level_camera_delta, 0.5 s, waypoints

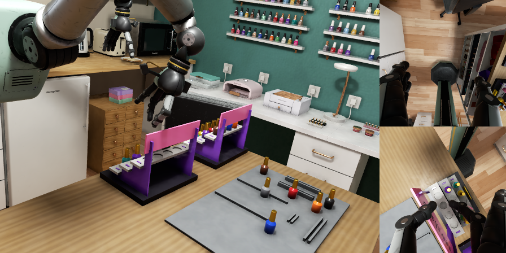R -58 315 884, -31 94 -12, -42 -2 91, 23, tips 0 -21 145, 23 101 131, 0 20 147, -23 103 129. L -271 238 1468, 0 100 0, 79 0 -61, 126, tips 0 76 145, 23 -74 147, 0 -74 147, -23 -74 147. Base. Camera 1397, 5 34 94, 99 -14 0

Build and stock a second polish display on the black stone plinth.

R619477476500425499501t500500500i500503497m500500500r500499500 L502501501 B500500500
